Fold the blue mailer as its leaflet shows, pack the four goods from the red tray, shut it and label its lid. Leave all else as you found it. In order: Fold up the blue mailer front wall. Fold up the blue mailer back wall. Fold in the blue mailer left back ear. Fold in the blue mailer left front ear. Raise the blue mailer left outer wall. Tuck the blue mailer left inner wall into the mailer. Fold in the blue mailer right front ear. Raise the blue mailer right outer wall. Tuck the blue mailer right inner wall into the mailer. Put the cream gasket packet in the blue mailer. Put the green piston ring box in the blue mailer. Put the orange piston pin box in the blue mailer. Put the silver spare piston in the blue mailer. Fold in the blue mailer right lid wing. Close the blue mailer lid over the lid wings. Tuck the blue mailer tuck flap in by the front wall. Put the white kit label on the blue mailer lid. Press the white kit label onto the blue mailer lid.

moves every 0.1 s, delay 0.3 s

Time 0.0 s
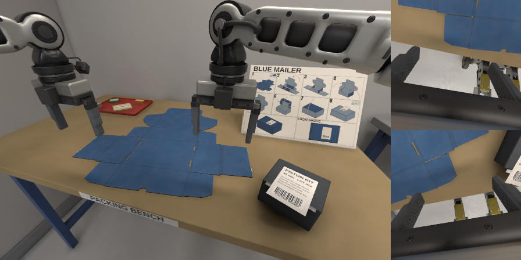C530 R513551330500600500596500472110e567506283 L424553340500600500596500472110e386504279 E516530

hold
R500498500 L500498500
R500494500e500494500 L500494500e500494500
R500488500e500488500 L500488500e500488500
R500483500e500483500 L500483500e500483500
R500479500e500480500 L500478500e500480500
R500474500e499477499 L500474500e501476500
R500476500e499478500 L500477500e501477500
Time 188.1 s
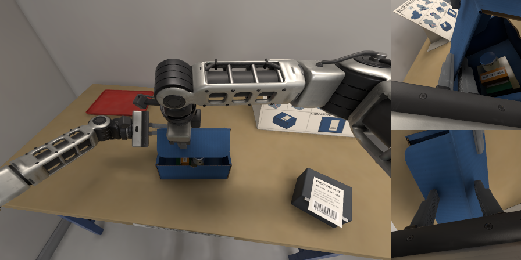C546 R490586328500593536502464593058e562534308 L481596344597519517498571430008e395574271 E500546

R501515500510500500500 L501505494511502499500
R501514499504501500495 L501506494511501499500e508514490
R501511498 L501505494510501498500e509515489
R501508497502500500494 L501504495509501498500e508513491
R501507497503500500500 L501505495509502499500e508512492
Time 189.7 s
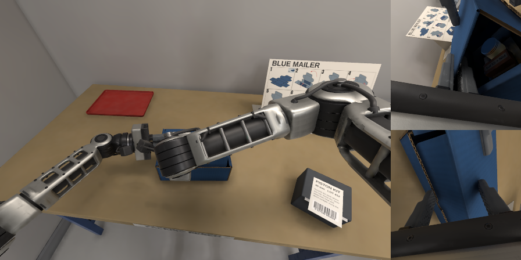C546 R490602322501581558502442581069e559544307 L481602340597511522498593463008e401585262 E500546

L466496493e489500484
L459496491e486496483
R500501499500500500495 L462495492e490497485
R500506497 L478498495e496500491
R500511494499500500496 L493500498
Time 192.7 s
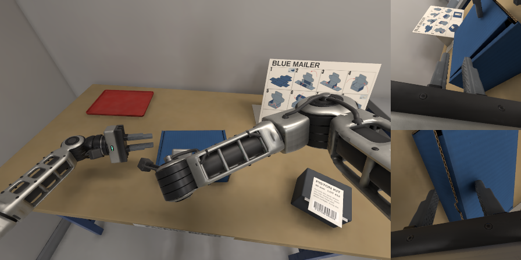C546 R490610316500582558501442582060e557550306 L463600336597510523499593463022e396584254 E500546

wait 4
R500500499
hold
hold
R500487500 L502500507495497503500
R501473500501502499497 L505500514489495506497
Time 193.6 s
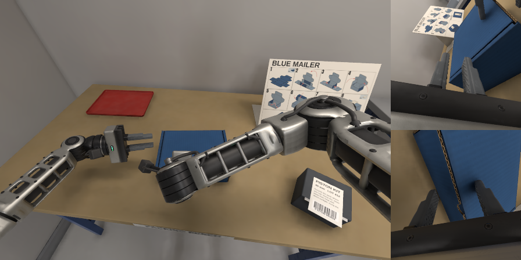C546 R490612316500582558501442582060e557551305 L463600336597510523499593463022e396584254 E500546

R507462502503505499497 L506500516487494507500
R516459504505508498500e503478504 L505501516487493507500
R532473507506510498500e517483502 L505500515487493507500
R547491509506510498500e533492498 L504500514487493507497
R554500511505510498500e541497494 L504501512486493507500
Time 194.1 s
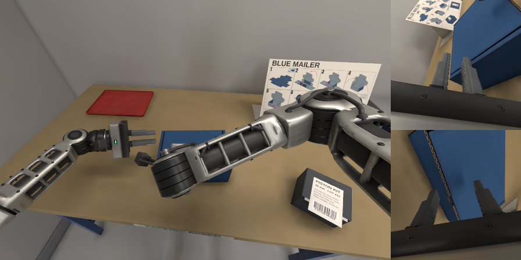C546 R491601316503580559504441580057e557546306 L465600341594520526496587451019e394582257 E500546

R555500511505509498496e544494491 L503500511486493507500
R554501510505509498500e543494488 L502500509486493507500
R554501510505509498500e542494485 L502500508487493507497
R554501510505509498500e542493482 L501499507487493507500
R554501510505509498497 L501499506486494507500
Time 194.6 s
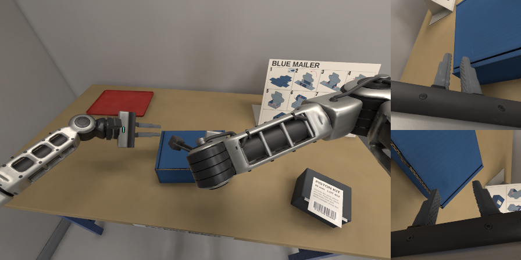C546 R516594321517574565515432572053e575541305 L467600348587539531493570429016e392575265 E500546

R554500510506509498500 L500498505486494507500
R554501510506509498500 L500498504486493507497
R554501509505509498500 L500497502487493507500
R553500509505509498497e532493470 L500497501487493507500
R550500509505509498500e526491473 L500496500486493507500
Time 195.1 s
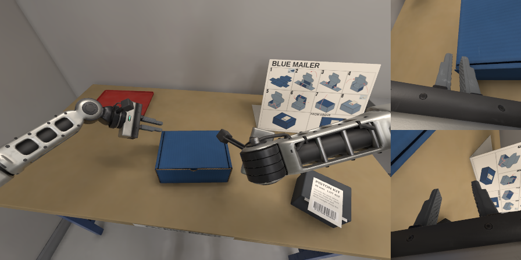C546 R546595327531566569525425561050e598538293 L468600352576558528495549413013e391567273 E500546

R544500508504508499500 L499495499486494507500
R533501506503505499500 L499494498486494507500
R521500503502503499500 L499494497486493507497
R510500501501502499500 L499492496487493507500
L499492495487494507500
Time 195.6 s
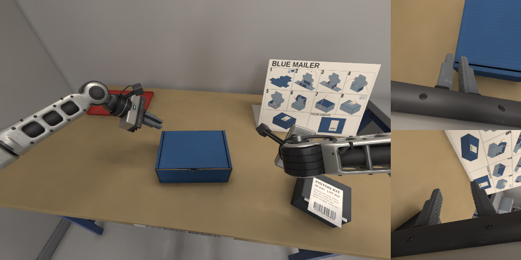C546 R574595332544559568532419550047e614535278 L468598352564574520502525403010e394561280 E500546

L499490494486494507500
L500489493486494507495
R500500500 L500488493487493507500
L500487492487493507500e508485512
L500488493488495506500
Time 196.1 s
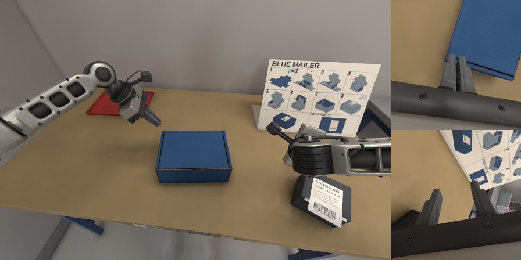C546 R580596332547557568532418547047e616535274 L467593350552585507513500401004e398556287 E500546

L501489494490496505500
L501494496494497503500
L500498499
hold
hold
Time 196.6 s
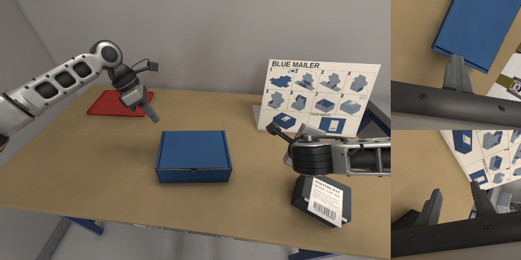C546 R580596332547557568532418547047e616535274 L467587346541591492525480405000e402549293 E500546

B499500500
B493500500
B481500500
B468500500
B456500500
B448500500
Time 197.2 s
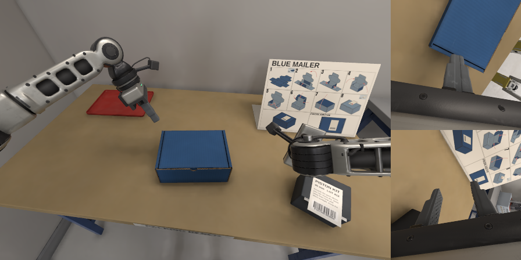C546 R580596332547557568532418547047e616535274 L467586346540591490526478406000e403549293 E500546

B442500500
B439500500
B440500500
B443500501
B450500501
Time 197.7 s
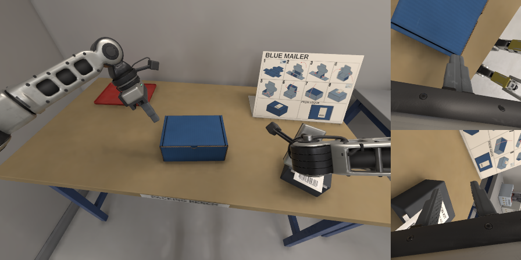C546 R580596332547557568532418547047e616535274 L467586346541591490526478406000e403549294 E500546

B459500500
B470500500
B483500500
hold
hold
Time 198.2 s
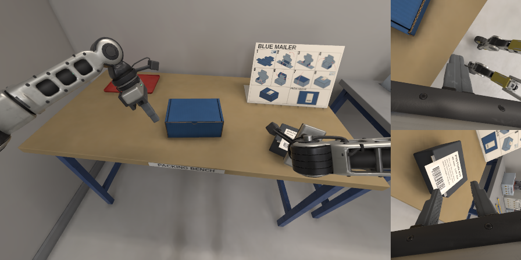C546 R580595333547557568532418547047e616535275 L467586346541591491526479406000e403549294 E500546

hold
hold
hold
hold
hold
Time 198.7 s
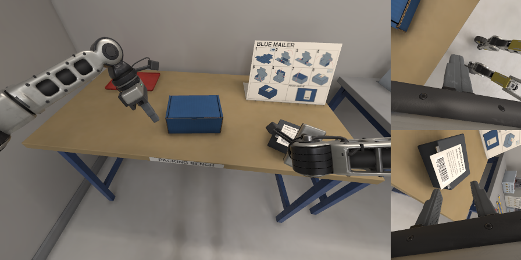C546 R580596332547557568532418547047e616535274 L467586346540591490526478406000e403549293 E500546

R500518509
R501535519
R505535523
R510525521
R510516516500500501500
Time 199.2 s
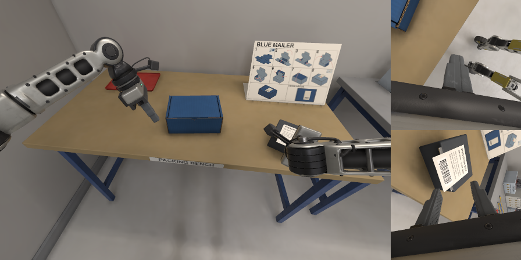C546 R580601335547557568532418547047e615536276 L467586346540591491526479406000e403549294 E500546

R507510511
R503505506
hold
hold
hold
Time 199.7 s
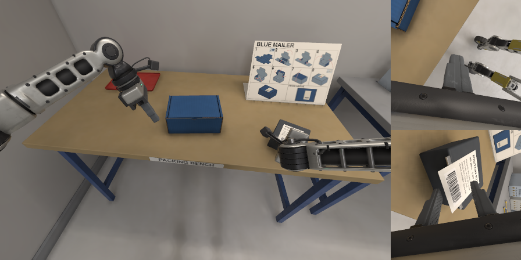C546 R584612344547557568533418547047e612541279 L467586346540591491526479406000e403549294 E500546

R501500500500500500460
R501500500500500500460
R500499500500500500460
R500499500500500500486
R500502499499500500500
hold
